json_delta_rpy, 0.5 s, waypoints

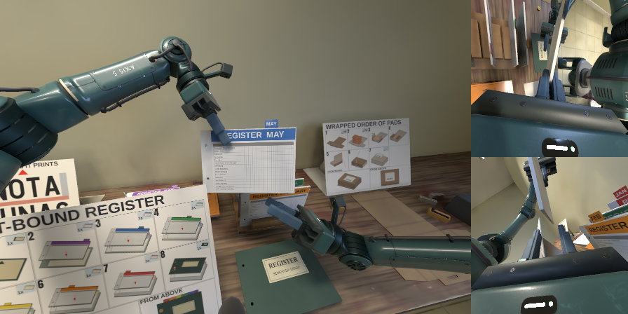R 366 -93 197, 29 88 38, 89 -11 -44, 34. L 446 16 333, -41 -51 -76, -90 11 42, 5. Base. Camera 119 -1 493, 84 -2 -54, -2 -100 0

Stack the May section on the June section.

{"right": {"position": {"x": -1.0, "y": -2.9, "z": -2.1}, "rotation": {"roll": 0.5, "pitch": -1.0, "yaw": 0.0}}, "left": {"position": {"x": -3.2, "y": 0.0, "z": -1.4}, "rotation": {"roll": 0.2, "pitch": 0.3, "yaw": -0.2}, "grip": 0.00}, "base": {"forward": 0.1, "left": 0.1, "turn_left": 0.0}}
